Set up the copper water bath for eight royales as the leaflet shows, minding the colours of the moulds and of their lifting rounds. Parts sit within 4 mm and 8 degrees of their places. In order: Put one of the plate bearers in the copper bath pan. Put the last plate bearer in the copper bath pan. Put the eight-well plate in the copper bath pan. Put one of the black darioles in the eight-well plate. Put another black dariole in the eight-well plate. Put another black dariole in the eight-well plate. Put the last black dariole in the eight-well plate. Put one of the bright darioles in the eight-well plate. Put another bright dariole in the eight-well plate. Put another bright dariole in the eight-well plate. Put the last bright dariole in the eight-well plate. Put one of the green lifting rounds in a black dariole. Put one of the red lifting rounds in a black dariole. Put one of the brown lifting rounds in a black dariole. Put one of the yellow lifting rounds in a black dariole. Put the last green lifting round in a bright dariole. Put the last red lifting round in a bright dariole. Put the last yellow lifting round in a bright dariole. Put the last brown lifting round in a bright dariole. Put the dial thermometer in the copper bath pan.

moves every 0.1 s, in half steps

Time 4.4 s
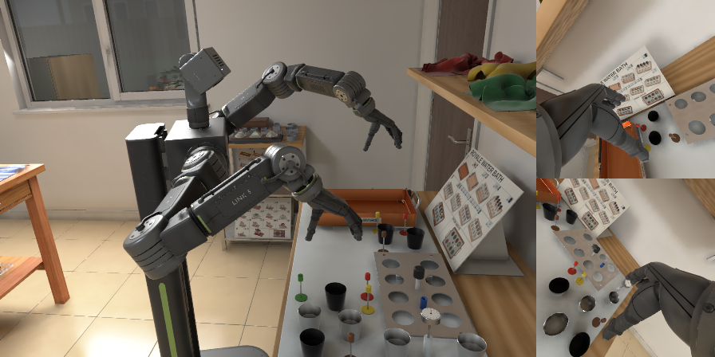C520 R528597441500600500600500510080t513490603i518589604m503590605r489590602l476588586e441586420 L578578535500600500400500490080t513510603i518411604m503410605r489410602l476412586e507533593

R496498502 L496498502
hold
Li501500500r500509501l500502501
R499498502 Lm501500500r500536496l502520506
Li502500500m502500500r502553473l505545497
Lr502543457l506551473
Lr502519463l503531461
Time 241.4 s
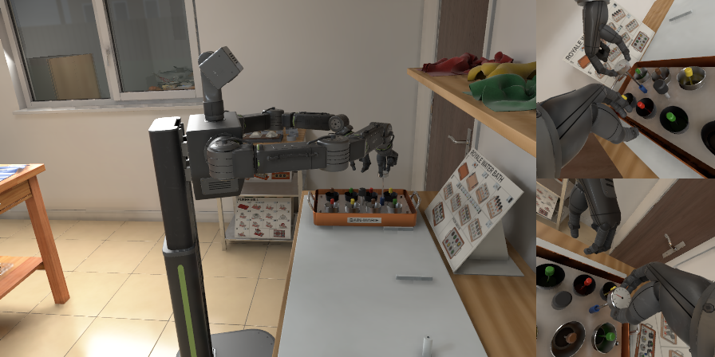C520 R600625607501600498554501584033t514516604i519562605m505561605r491535547l482535543e540579530 L583630635500600499421501561026t513480605i520441605m506441606r492467555l482467550e498585683

hold
hold
R497508498
R497520498
R497542498
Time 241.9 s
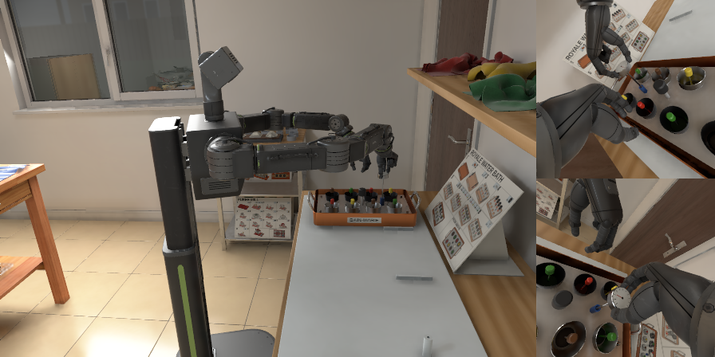C520 R600627607501600498554502584034t513516604i519562605m505561605r491535547l482535543e540580530 L583630635500600499421501561026t513480605i520441605m506441606r492467555l482467550e498585683

R498558499499500502500
R498560499
R496552499t499510498i500495499m500496499
R496534499t500503500i500498500m500499500
R494522498t500499500i500501500m500501500
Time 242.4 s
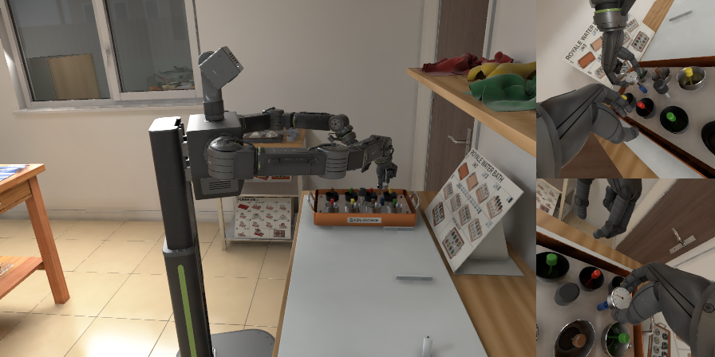C520 R600637607500600497554503584035t513515605i520563605m505562605r491535547l482535543e540586532 L583630635500600499421501561026t513480605i520441605m506441606r492467555l482467550e498585683

R497510498t501499500m500501500
Rt501498500i500502500m500502500
Rt500498500i500503500m500503500
R498496496t500495500i500506500m500506500r500500501l500500501
R498486496i500504500r500498503l501498502
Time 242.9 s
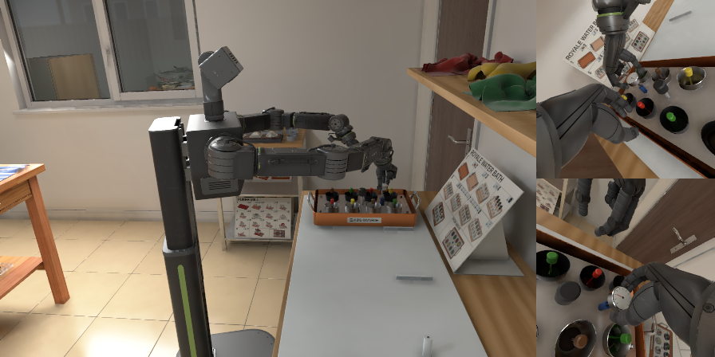C520 R600638607500600497554502584044t513511605i519568605m505567605r491535548l482535544e540587532 L583630635500600499421501561026t513480605i520441605m506441606r492467555l482467550e498585683

R496468495m500504500r500499505l500498504
R497438486t500499500r500499503l500499503
R500414471r500500502e505454472
R508410435r500500502l500500501e508452445
R511422401l500500501e506458417
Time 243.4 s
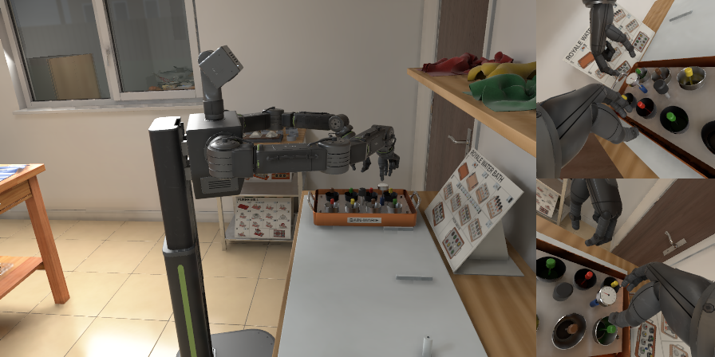C520 R601625602500600497554502584048t513509605i520569605m505570605r492534553l482533547e541580528 L583630635500600499421501561026t513480605i520441605m506441606r492467555l482467550e498585683

R516440373500500500500r500500502l501500501
R518450360r500500502l501500501
R518454355l500500501
R517458357l500500501
R516460361r500500501l500500502
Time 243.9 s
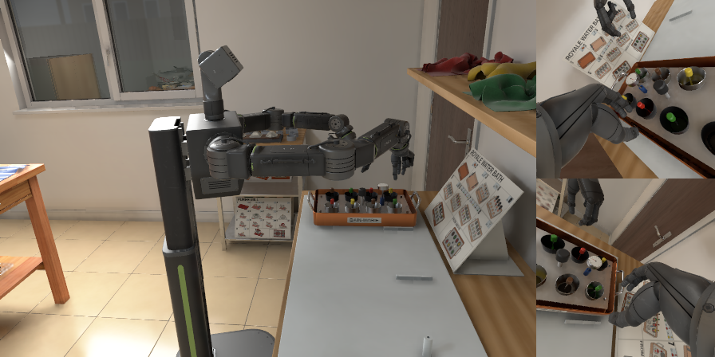C520 R605616575501600497554502584048t513509605i520569605m505570605r492534555l482533549e540576506 L583630634500600499421501561026t513480605i520441605m506441606r492467555l482467550e498585683

R514464372e484488431
R511472399
R508480428
R504488459
hold
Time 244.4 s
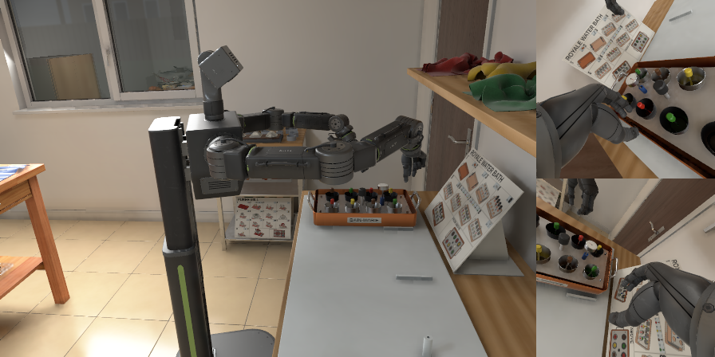C520 R607611558500600497554502584048t513509605i520569605m505570605r492534556l482533550e536575495 L583630634500600500421500561026t513480605i520441605m506441606r492467555l482467550e498585683

hold
hold
R497498498
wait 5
R497498501
R496500502
hold
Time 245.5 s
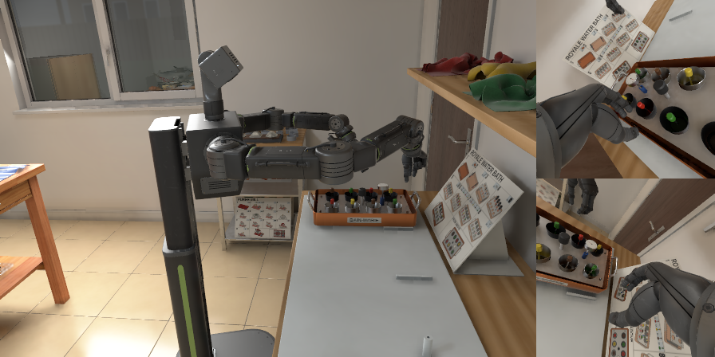C520 R607611558500600497554502584048t513509605i520569605m505570605r492534556l482533550e536575495 L583630634500600500421500561026t513480605i520441605m506441606r492467555l482467550e498585683

hold
R497498501
hold
hold
hold
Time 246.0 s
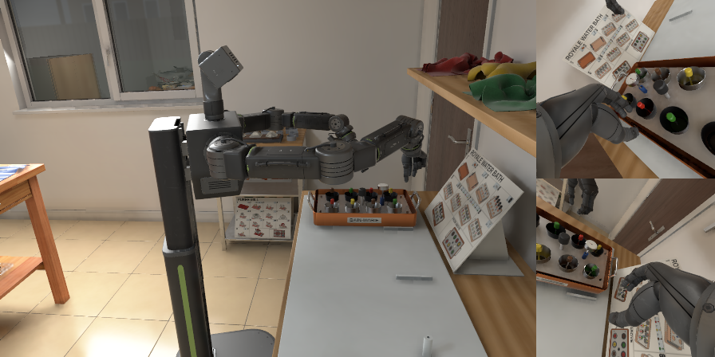C520 R607611558500600497554502584048t513509605i520569605m505570605r492534556l482533550e536575495 L583630634500600500421500561026t513480605i520441605m506441606r492467555l482467550e498585683

hold
hold
hold
hold
hold
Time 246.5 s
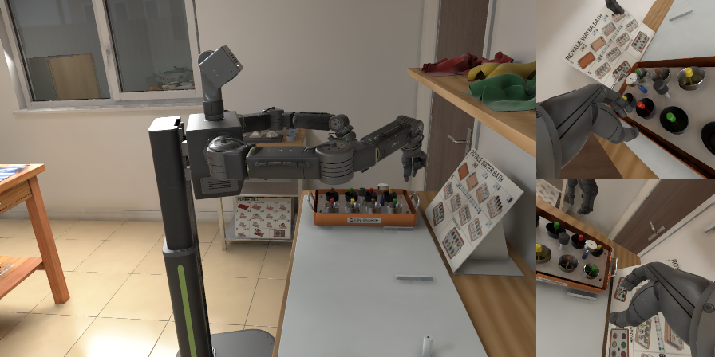C520 R607611558500600497554502584048t513509605i520569605m505570605r492534556l482533550e536575495 L583630634500600500421500561026t513480605i520441605m506441606r492467555l482467550e498585683

done
